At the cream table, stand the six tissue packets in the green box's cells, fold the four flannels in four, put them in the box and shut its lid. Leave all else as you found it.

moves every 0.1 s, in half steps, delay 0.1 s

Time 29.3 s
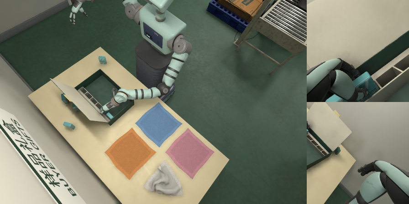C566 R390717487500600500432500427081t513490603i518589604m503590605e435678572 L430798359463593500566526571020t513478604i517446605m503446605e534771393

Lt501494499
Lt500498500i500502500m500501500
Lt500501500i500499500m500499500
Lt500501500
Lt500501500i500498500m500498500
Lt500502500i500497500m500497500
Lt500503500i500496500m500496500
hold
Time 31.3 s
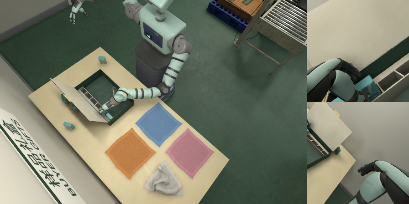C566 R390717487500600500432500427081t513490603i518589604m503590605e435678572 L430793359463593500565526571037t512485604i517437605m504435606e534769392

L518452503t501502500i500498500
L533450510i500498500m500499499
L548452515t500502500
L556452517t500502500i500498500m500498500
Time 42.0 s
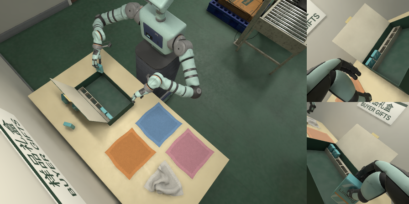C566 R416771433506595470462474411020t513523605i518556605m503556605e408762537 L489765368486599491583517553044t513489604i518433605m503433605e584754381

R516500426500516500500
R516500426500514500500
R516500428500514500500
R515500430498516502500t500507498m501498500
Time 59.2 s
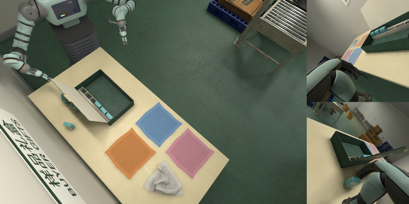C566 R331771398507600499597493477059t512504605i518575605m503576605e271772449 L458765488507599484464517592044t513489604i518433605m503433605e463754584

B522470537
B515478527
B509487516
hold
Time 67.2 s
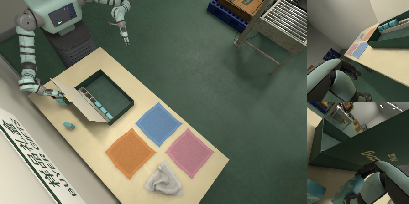C566 R358777370514599491599486499046t513510604i518568605m503569605e294774423 L460765488509599485452517586044t513489604i518433605m503433605e453754583

R462488540500506502500e459512515
R463492544499506504500e458512516
R467494547501504504500
R470498549
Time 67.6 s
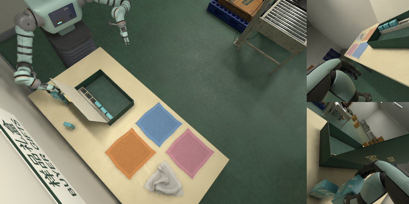C566 R350775379511599489599488494046t513510604i518568605m503569605e285777427 L460765488508599485452517586044t513489604i518433605m503433605e453754583

R476500550504502503500
R480498551504504503500
R486498554504504501500e476510520
R496496554504504499500
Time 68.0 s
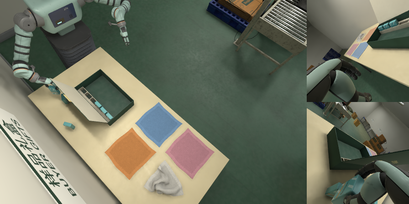C566 R345775390509599490599490491046t513510604i518568605m503569605e275778431 L460765488509599485452517586044t513489604i518433605m503433605e453754583

R508494552507506497500
R519490550507506495500
R528488544507506495500e512506502
R536488535507506493500
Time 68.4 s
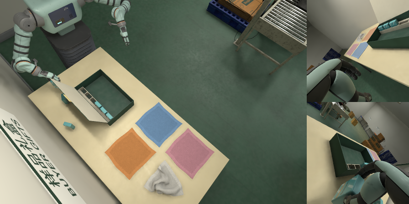C566 R346774401511599493598489486046t513510604i518568605m503569605e272780435 L460765488509599485452517586044t513489604i518433605m503433605e453754583

R543488529505508493500
R547488521505508493500
R550488514505508493500e545508490
R551490508505510493500e551508491
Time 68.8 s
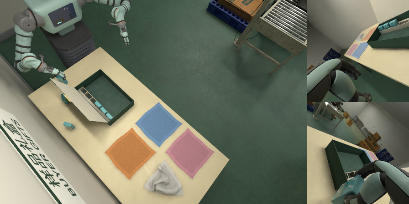C566 R356772407515599497597485480046t513510604i518568605m503569605e278781433 L460765488509599485452517586044t513489604i518433605m503433605e453754583

R553492502505512495500e550506493
R553492498503512494500
R552494494503512494500
R551498489503514496500
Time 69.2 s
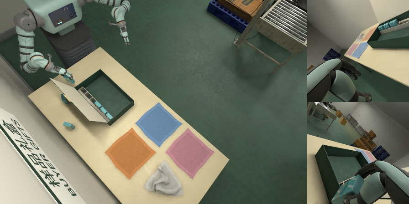C566 R370770407519598499594482470046t513510604i518568605m503569605e291782431 L460765488509599485452517586044t513489604i518433605m503433605e453754583

R551502487502514498500
R550504485500514498500e552504504
R546508480500516500500e552504506
R545512478500518502500
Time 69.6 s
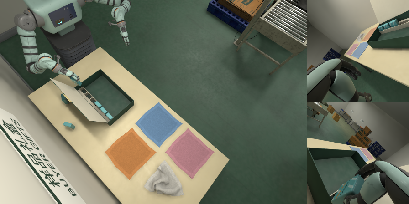C566 R380771404520598499590481461046t513510604i518568605m503569605e300782431 L460765488509599485452517586044t513489604i518433605m503433605e453754583

R541518475499520504500
R536524472499522506500
R532528471497522506500
R528532473497522507500
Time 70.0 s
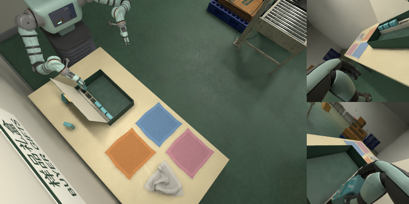C566 R390776399516599497584485448046t513510604i518568605m503569605e309782431 L460765488509599485452517586044t513489604i518433605m503433605e453754583

R524532472498522510500
R517528477499518508500
R511520484497512506500
R504510491
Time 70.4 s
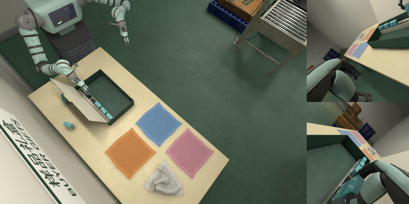C566 R395783392509599494576489436046t513510604i518568605m503569605e315781432 L460765488509599485452517586044t513489604i518433605m503433605e453754583

R498502498500502500500
R496498499500502500500
hold
hold
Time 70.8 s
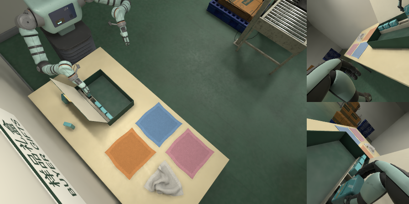C566 R396785391507599493574490433046t513510604i518568605m503569605e316781432 L460765488509599485452517586044t513489604i518433605m503433605e453754583

R498500502502498500500
R498504502t499507500
R498506500504498503500
R498506500506498503500
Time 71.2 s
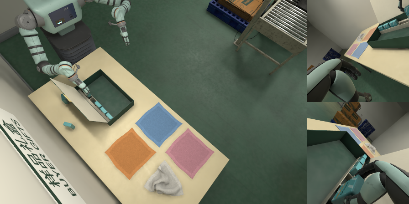C566 R396786391506600495575492434046t512510604i518568605m503569605e316781432 L460765488509599485452517586044t513489604i518433605m503433605e453754583

R498506500504498501500
R498508500
R498508502
R498508502
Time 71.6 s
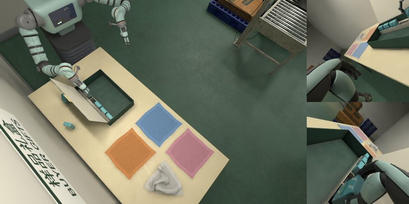C566 R396789391506600497575493435046t512510605i518568605m503569605e316781432 L460765488508599485452517586044t513489604i518433605m503433605e453754583

R498508502
R498510500
R500510500
R500510500t502507500
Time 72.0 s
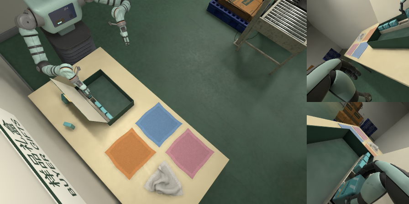C566 R396791391506600496575493435046t511510605i518568605m503569605e315782433 L460765488509598485452517586044t513489604i518433605m503433605e453754583

R498510502
R498512502
R498512500
R498508500
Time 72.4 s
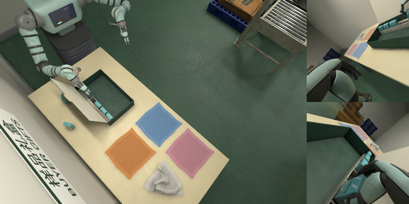C566 R396794391506600497575493435046t512510605i518568605m503569605e314783433 L460766488508599485452517586044t513489604i518433605m503433605e453754583

R498506502
R498506502
R498508502
R498508502
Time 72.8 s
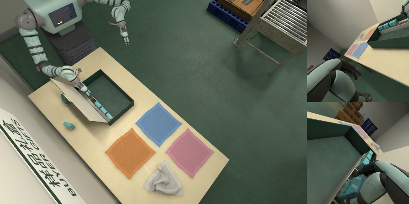C566 R396796391506600496575493435046t513510605i518568605m503568605e314783434 L460765488509598485452517586044t513489604i518433605m503433605e453754583

R498506502
R498504502
hold
hold
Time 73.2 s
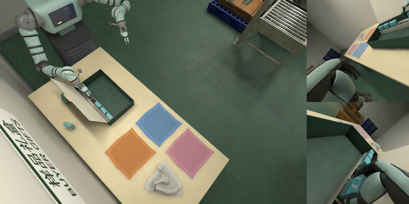C566 R396798391506600497575493435046t513510605i518568605m503568605e313784435 L460765488509599485452517586044t513489604i518433605m503433605e453754583

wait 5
Rt500503500i500498500m500499500
Rt499500500i500499500m500499500
Rt500499500i500501500m500501500
R498498500t500499500i500502500m500502500
Rt500498500i500503500m500503500
Rt500497500i500503500m500503500
Rt500492500i500508500m500508500
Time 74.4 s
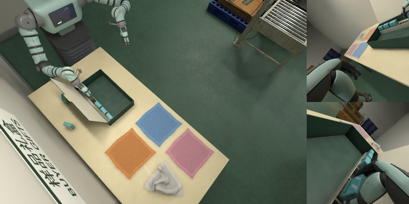C566 R396798391506600497575493435051t512507605i518571605m503571605e313784435 L460765488508599485452517586044t513489604i518433605m503433605e453754583

Ri500508500m500508500
hold
hold
hold
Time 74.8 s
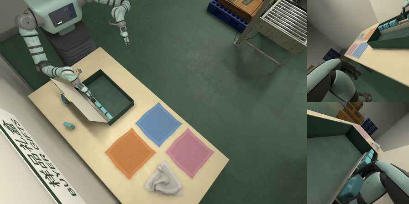C566 R396798391506600497575493435067t512500605i518579605m503579605e313784435 L460765488509599485452517586044t513489604i518433605m503433605e453754583

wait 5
R498488502
R498478502
R498468502
R496462501t501499500
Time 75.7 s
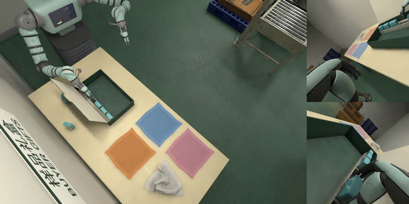C566 R396796391506600496575493435067t512499605i518579605m503579605e313783434 L460765488509599485452517586044t513489604i518433605m503433605e453754583

R488462508500498498500t501500500
R478468518503494496500t500501500i500499500m500499501
R466474528503492494500t500503500i500498500m500498500
R457478535501490492500t500501500i500499500m500499500
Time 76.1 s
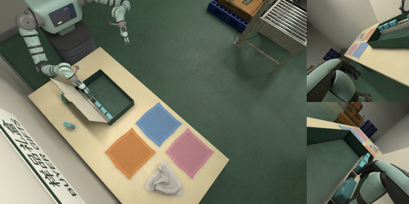C566 R394789393507600497577493436067t513499605i518579605m503579605e313783433 L461765488508599485452517586044t513489604i518433605m503433605e453754583

R454480538503490493500t500501500i500498500m500499500
R452480538503490493500t500505500i500495500m500498500
R452482538503488493500t500499500i500499500m500499500e461516515
R451482535505488493500t500504500i500497500m500497500
